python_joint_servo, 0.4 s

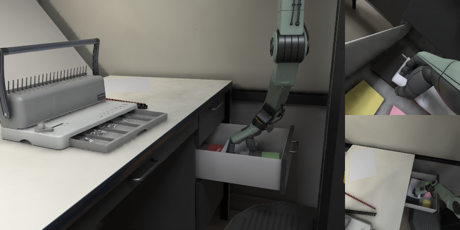R joints 76 -12 61 45 -53 -111, 237 -147 35, -3 -1 -100, 99 10 -3, 30, tips 20 31 149, 28 80 150, 5 81 150, -16 81 145. Torso joints 636. Camera -13 1172 619, 37 -89 -27, -92 -38 -3
arm.servo_j([1.326, -0.214, 1.072, 0.788, -0.931, -1.941])
arm.gripper.move(0.030)
arm.move_thumb(0.020, 0.031, 0.149)
arm.move_index(0.028, 0.080, 0.150)
arm.move_middle(0.005, 0.081, 0.150)
arm.move_ring(-0.016, 0.081, 0.145)
torso.move(0.636)

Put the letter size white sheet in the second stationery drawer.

arm.servo_j([1.494, -0.186, 0.992, 0.876, -1.036, -2.155])
arm.gripper.move(0.018)
arm.move_thumb(0.020, 0.039, 0.147)
arm.move_index(0.027, 0.074, 0.149)
arm.move_middle(0.005, 0.079, 0.149)
arm.move_ring(-0.016, 0.075, 0.145)
